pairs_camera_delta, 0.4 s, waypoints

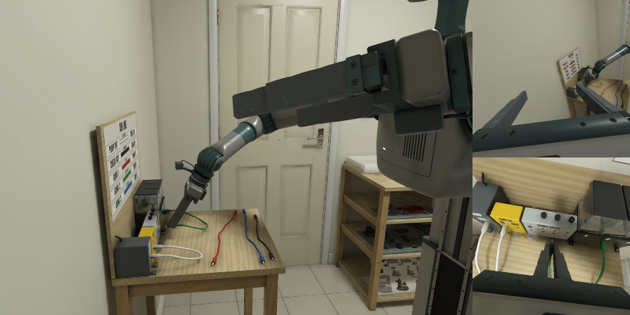R -219 228 1076, -51 85 13, -14 -23 96, 11. L 52 -54 365, -78 9 62, 62 -2 78, 128. Base. Camera 1380, 0 -97 -23

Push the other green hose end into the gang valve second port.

R: position x=-13 y=+4 z=+2 rotation rx=+0.1 ry=+0.4 rz=+0.3 grip=-11 | L: position x=+0 y=+0 z=+0 rotation rx=+0.0 ry=+0.0 rz=+0.1 | base forward=+0 left=+0 turn_left=+0.0
